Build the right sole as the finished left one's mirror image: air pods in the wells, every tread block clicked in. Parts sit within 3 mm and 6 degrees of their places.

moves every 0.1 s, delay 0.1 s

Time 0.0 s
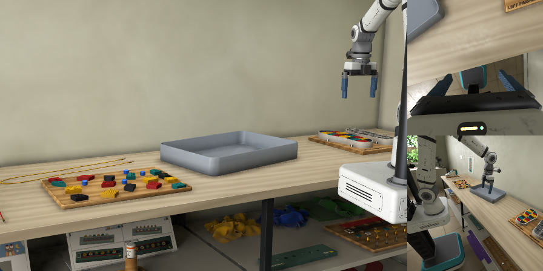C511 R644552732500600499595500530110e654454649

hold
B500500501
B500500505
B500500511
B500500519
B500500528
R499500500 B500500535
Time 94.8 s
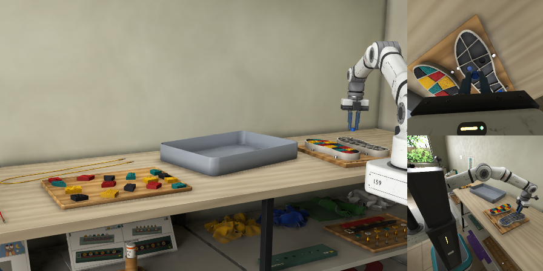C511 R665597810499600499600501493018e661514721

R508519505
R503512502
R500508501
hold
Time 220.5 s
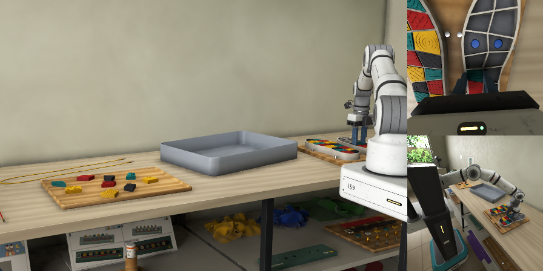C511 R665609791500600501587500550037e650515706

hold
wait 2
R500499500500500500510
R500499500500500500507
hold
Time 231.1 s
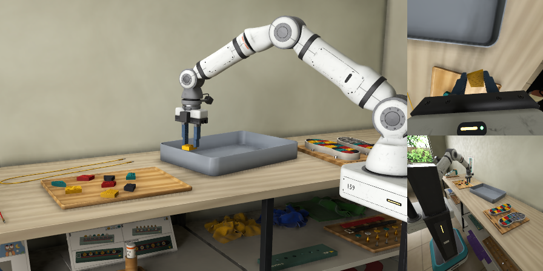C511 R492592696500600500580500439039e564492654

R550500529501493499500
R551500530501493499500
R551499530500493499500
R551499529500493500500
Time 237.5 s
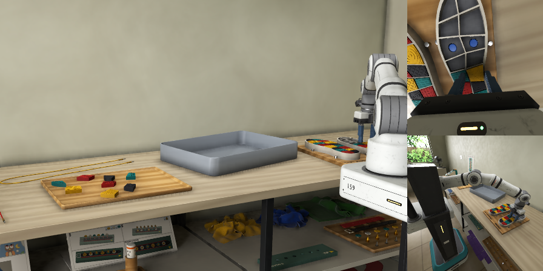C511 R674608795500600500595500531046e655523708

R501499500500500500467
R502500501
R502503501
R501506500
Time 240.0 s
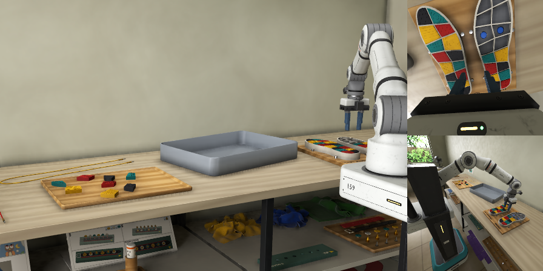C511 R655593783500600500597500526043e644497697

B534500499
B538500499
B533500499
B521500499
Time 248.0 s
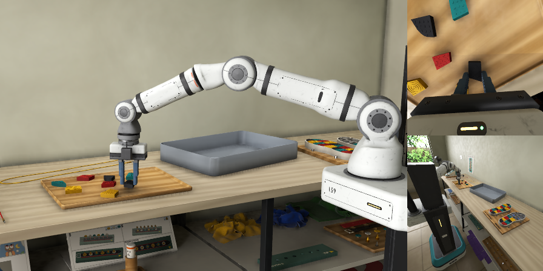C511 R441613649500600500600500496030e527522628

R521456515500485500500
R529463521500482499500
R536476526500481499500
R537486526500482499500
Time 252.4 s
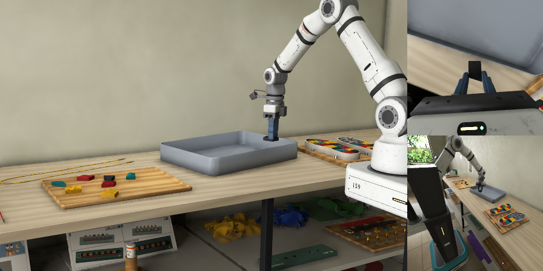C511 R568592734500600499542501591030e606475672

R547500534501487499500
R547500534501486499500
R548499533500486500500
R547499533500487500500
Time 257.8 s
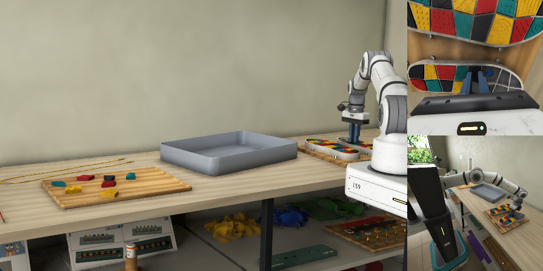C511 R662608799500600500443500582013e651520711

hold
hold
R498504500500500500537
R497493500
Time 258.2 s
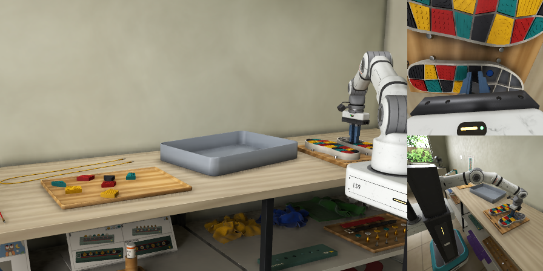C511 R662609799500600500443500582013e651521711

R491477496500499500500
R484461492500498500500
R473463489500496500500
R466473486500495500500
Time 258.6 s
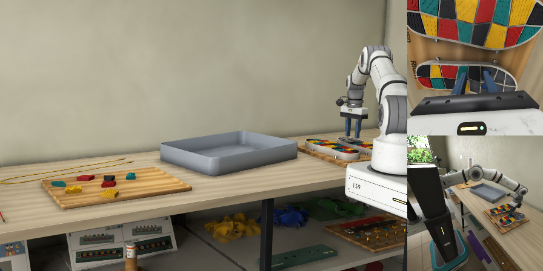C511 R658598797500600500442500581047e647511708

R461483483500495500500
R461489483500495500500
R474496489
R490499496
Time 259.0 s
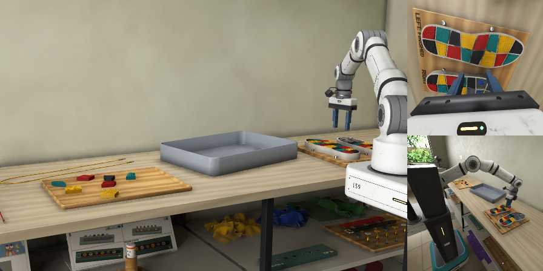C511 R644592791501600500437500577050e641502704

hold
hold
hold
B504500500
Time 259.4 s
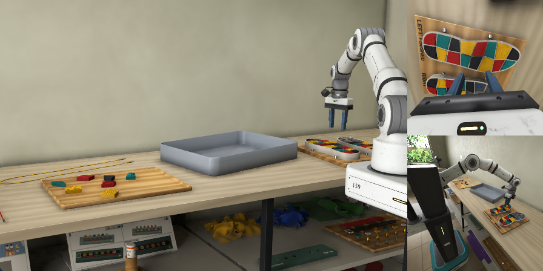C511 R641592790501600500436500577050e640501703

B511500500
B519500500
B527500501
B535500501
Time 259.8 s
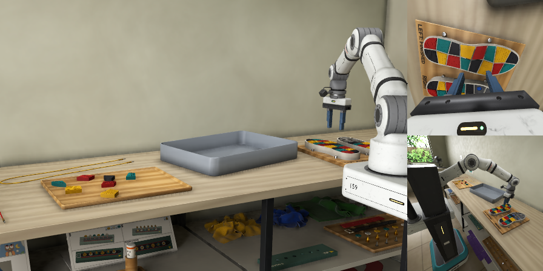C511 R638592788500600500436500577050e636501701

B542500501
B548500502
B554500502
B559500503
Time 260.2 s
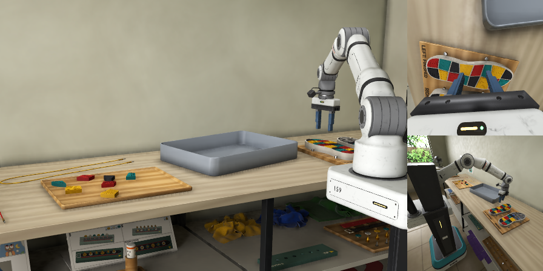C511 R621592779500600500436500577050e617501690

B562500503
B564501504
B566501504
B566501503
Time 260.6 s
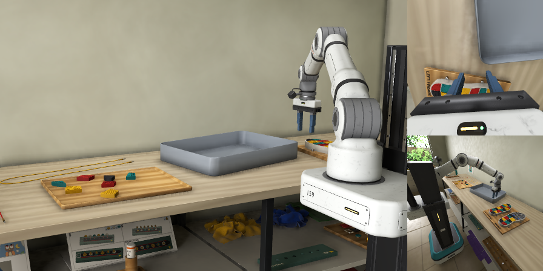C511 R601592768500600500436500577050e600501681

B565500503
B563500503
B560501503
B556501504
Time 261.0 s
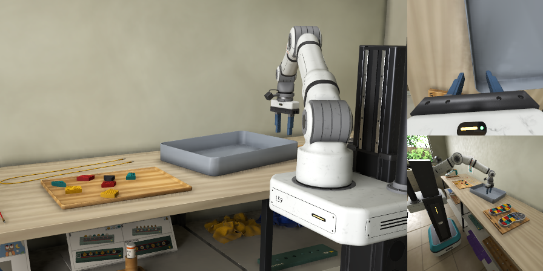C511 R577592755500600500436500577050e576501668

B550500503
B544500502
B538500502
B531500502
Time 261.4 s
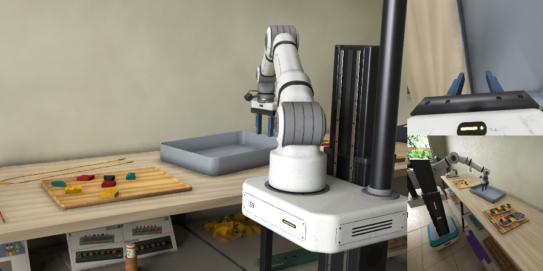C511 R558592745501600500435500576050e557501658

B523500502
B514500502
hold
hold
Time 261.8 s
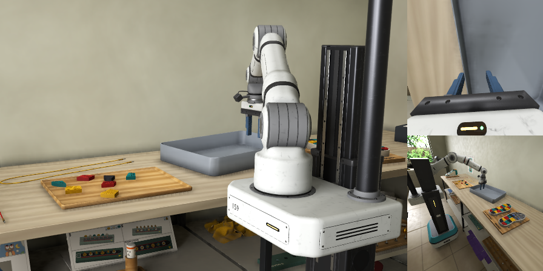C511 R549592740501600500435500576050e549501653

R499500500 B500500500
R490500496
R480500491
R468499486500498500500
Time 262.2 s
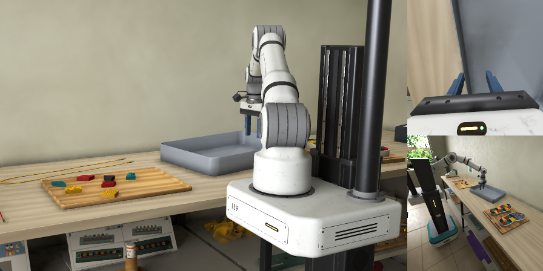C511 R546592739500600500435500576050e546499652

R459499482500497500500
R452500479500497500500
R449500477500496500500
R447500477500495500500
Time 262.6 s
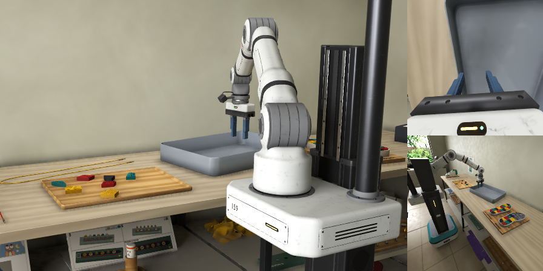C511 R532592733501600500433500574050e540495648

R447499477500495501500
R447499477500496501500
R447500476500496500500
R447500476500495500500
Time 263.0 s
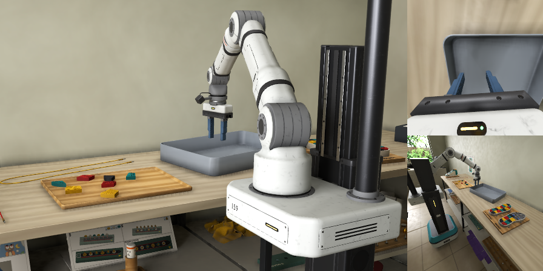C511 R510592724500600501428500570050e530490643

R447500477499495500500
R448499477499496501500
R447500477500496501500
R447500477500495500500
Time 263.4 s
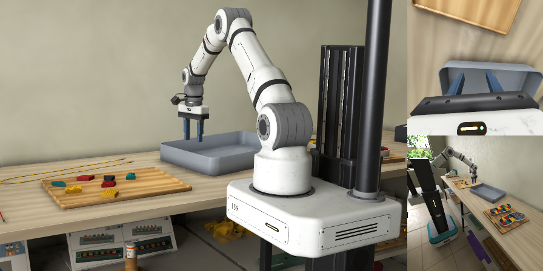C511 R488592715500600500424500565050e519489638

R447500477500495500500
R447500477499495500500
R447500477500496501500
R447500477500496501500
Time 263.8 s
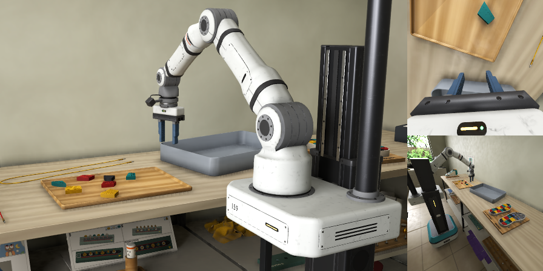C511 R466592705501600500420500560050e508490634

R447500477500495500500
R448500477500495500500
R447500477500496501500
R448500476499496501500
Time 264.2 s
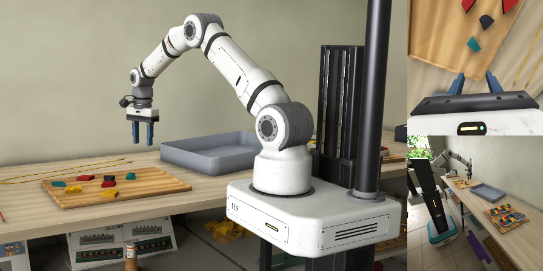C511 R444592696501600501416500554050e497494630

R447500477499495500500
R448502477500495500500
R448504477500495501500
R449510477500496501500
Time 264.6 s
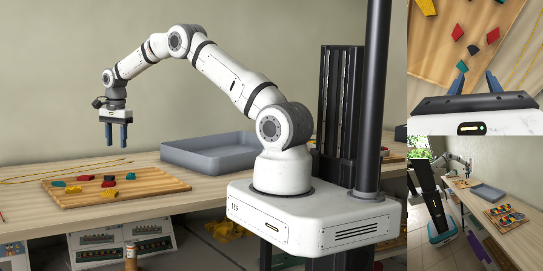C511 R423592687501600500413501549050e485502626

R452518479500496500500
R463525484500496500500
R475527489500495501500
R487524495500496501500
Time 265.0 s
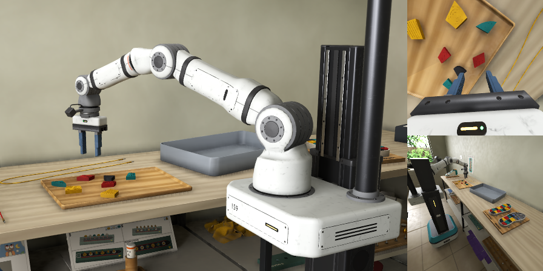C511 R402600678501600500410501543050e473519623

R493520498
R497513500500499500500
R499507500
R501503500
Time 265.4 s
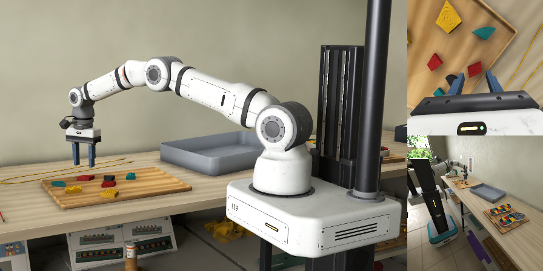C511 R400608677500600500408500540050e471525623

hold
R500500500
hold
hold
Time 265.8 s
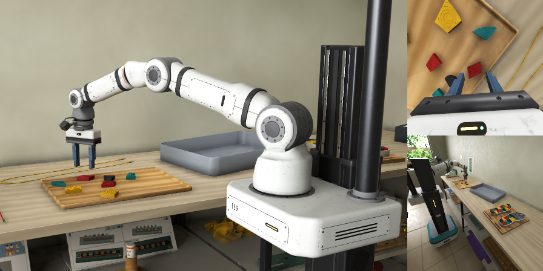C511 R400608677500600500408500539050e471525623

R501508499
R501515499
R501519499
R500517499
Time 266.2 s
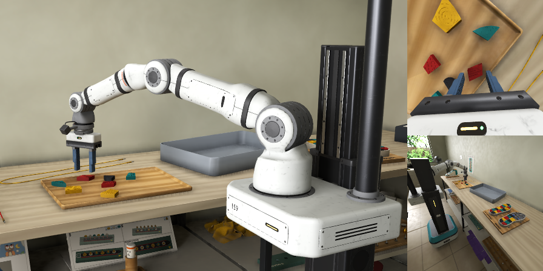C511 R400613677500600500408500539050e471527623

R500512499
R500508500
hold
hold
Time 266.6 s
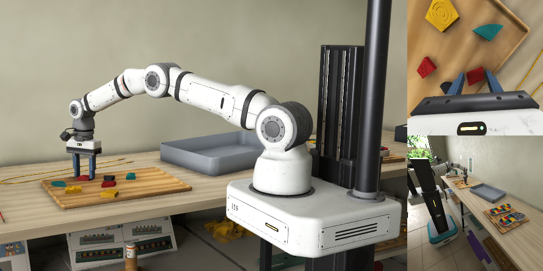C511 R400617677500600500408500539050e470528624

hold
R500500500
R500500500500500500485
hold
hold
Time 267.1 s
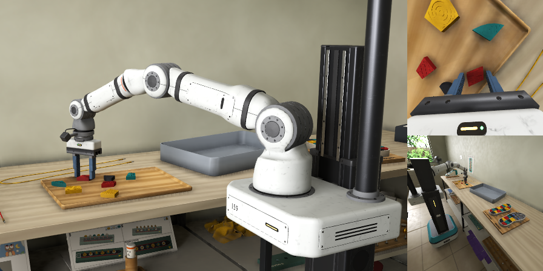C511 R400617677500600500408500539048e470529624

hold
hold
hold
R501488500500500500496
R502475501500501500500
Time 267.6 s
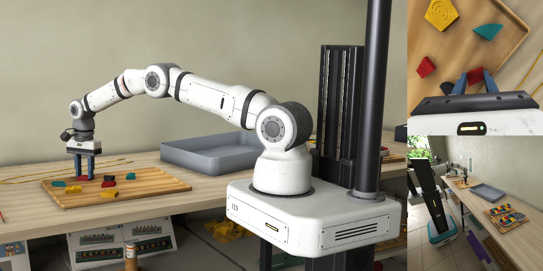C511 R400617677500600500408500539038e470529624

R507461503500505500500
R514456505500510500500
R524457510500515500500
R533464514500518500500
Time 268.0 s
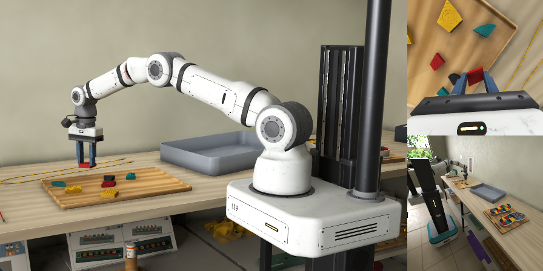C511 R404601678500600500412500548038e475514623

R541476518499520500500
R542486519499519500500
R528494513500513499500
R511498505
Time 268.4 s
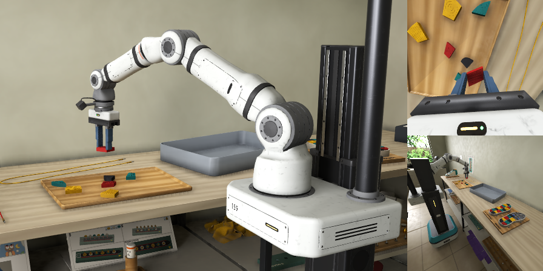C511 R420592685499600500428500570038e485502625

hold
hold
hold
B497500500
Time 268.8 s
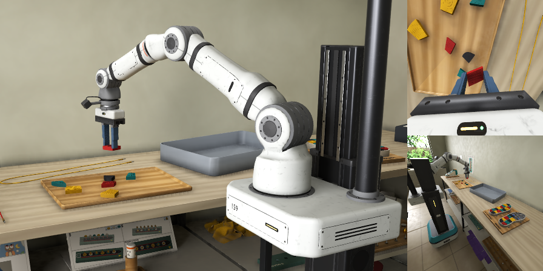C511 R421592686500600500430500571038e485502625

B491500500
B485500500
B479500500
B473500500
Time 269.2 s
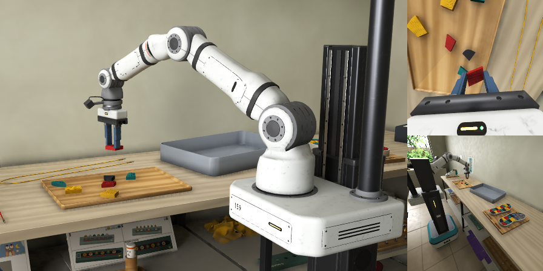C511 R424592687501600500430500571038e487502627

B467500500
B461500500
B456500499
B452500499
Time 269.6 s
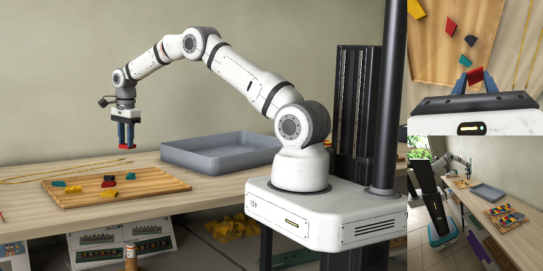C511 R435592694501600500430500571038e499502633

B448500499
B445500499
B442500499
B440500499
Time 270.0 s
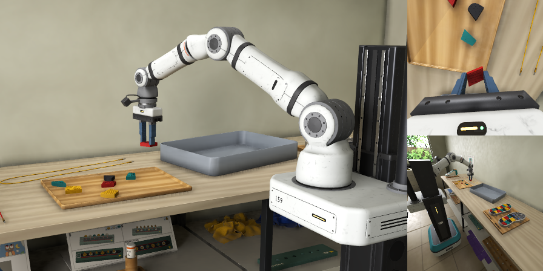C511 R453592704500600500430500571038e517502643

B439500499
B439500499
B439500498
B440500498
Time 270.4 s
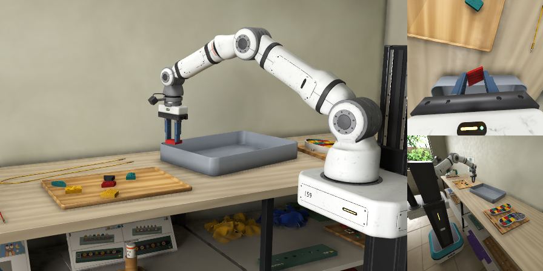C511 R475592716500600500430500571038e539502656

B442501498
B445501498
B448501498
B452501499
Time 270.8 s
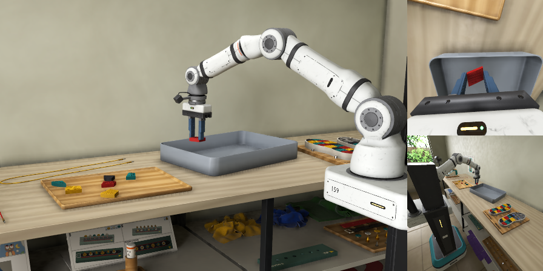C511 R498592729500600500430500571038e564502670

B456501499
B461501500
B466501501
B472501501
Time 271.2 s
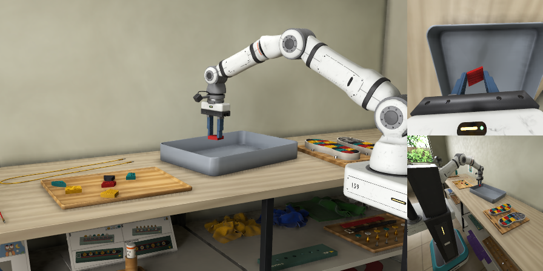C511 R513592738500600500430500571038e576502677

B478501501
B485501501
B491501501
hold
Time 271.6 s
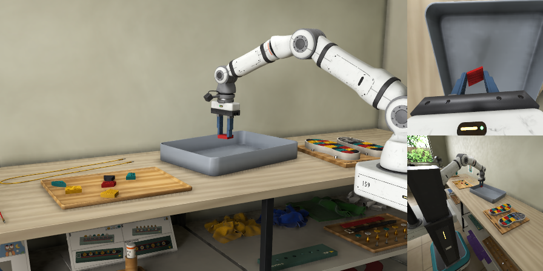C511 R521592742500600500430500571038e584502681

hold
hold
R509500504500501500500 B500500500
R519499508500502500500
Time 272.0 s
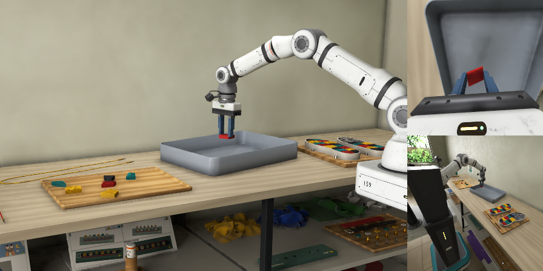C511 R522592743500600500430500571038e586502682

R533499514500506500500
R542499518500510500500
R546500520500515500500
R545500520500519500500
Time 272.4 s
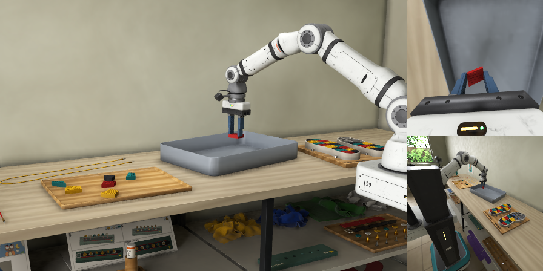C511 R536592749500600500438500578038e594496685

R545500520500520500500
R547499521500520500500
R549499521500520499500
R549500521500520499500
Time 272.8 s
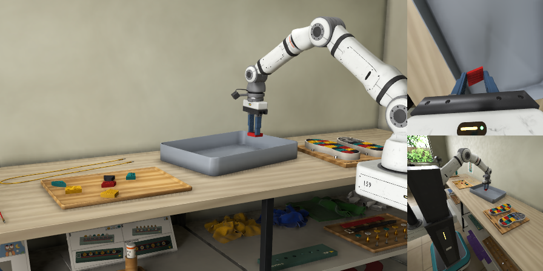C511 R555592757500600500463500593038e604491688

R549500521500520500500
R549500521500520500500
R549499521500520500500
R548500521500520500500
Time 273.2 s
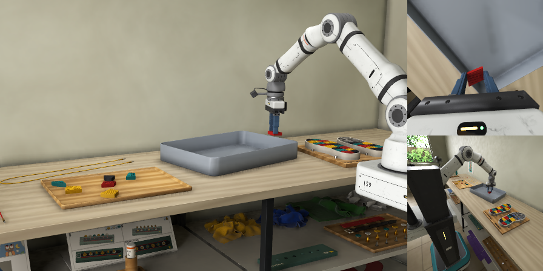C511 R575592765500600500491500600038e614489692

R549500522500520500500
R549500521500520499500
R549500521500520499500
R549500521500520500500
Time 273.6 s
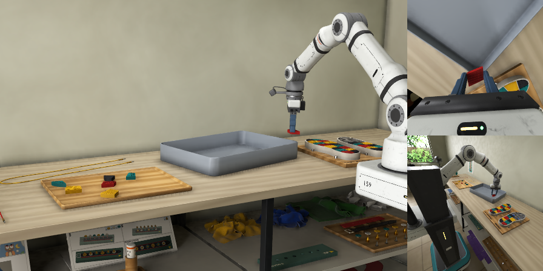C511 R596592773500600500519500598038e624489696

R549500522500521500500
R549499522500521500500
R548500521500520500500
R548500521500520500500
